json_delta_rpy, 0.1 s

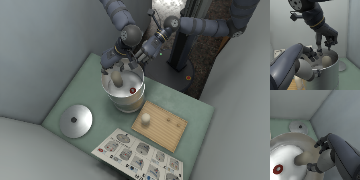R 573 54 339, 0 0 -100, 88 -48 0, 35, tips 15 12 125, 15 81 125, 6 44 74, -10 40 66, -21 39 59. L 458 71 341, 65 -30 -69, -73 -47 -49, 30, tips 15 -24 124, 24 -69 125, 6 -69 125, -10 -40 66, -21 -39 60. Base. Camera 690 396 995, -18 -30 -94, -75 66 -6

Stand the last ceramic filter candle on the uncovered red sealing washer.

{"right": {"position": {"x": -0.2, "y": 0.0, "z": 0.3}}}
